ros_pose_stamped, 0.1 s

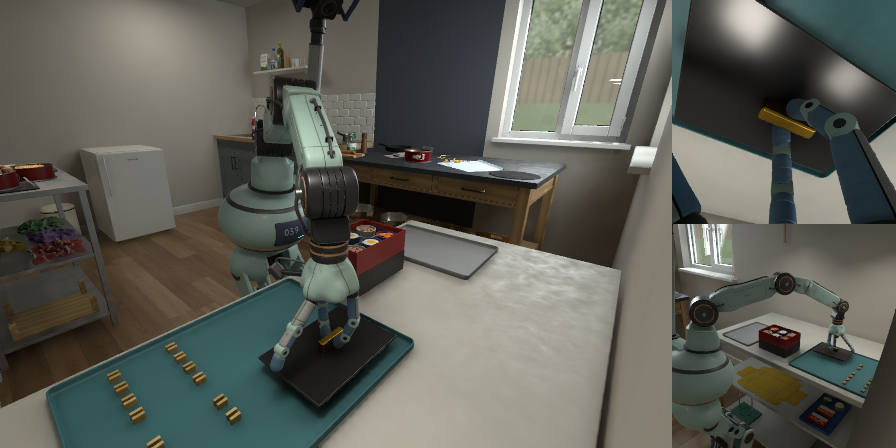R 562 -347 832, 0 0 -100, -1 100 0, 76, tips 0 -111 126, 13 4 149, -13 4 149. Base. Camera 882 -679 1194, -64 69 -33, 73 68 0
pose: {position: {x: 0.5619, y: -0.3468, z: 0.8320}, orientation: {x: -0.006, y: 1.000, z: 0.001, w: 0.002}}
gripper: {position: 0.0761}
thumb: {thumb_x: 0.0000, thumb_y: -0.1113, thumb_z: 0.1263}
index: {index_x: 0.0126, index_y: 0.0042, index_z: 0.1491}
middle: {middle_x: -0.0130, middle_y: 0.0043, middle_z: 0.1493}
base: {forward: 0.0000, left: 0.0000, turn_left: 0.000}

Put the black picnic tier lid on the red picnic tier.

pose: {position: {x: 0.5599, y: -0.3432, z: 0.8711}, orientation: {x: -0.006, y: 1.000, z: 0.001, w: 0.003}}
gripper: {position: 0.0615}
thumb: {thumb_x: 0.0000, thumb_y: -0.1120, thumb_z: 0.1262}
index: {index_x: 0.0019, index_y: 0.0024, index_z: 0.1448}
middle: {middle_x: -0.0028, middle_y: 0.0032, middle_z: 0.1455}
base: {forward: 0.0000, left: -0.0002, turn_left: 0.000}
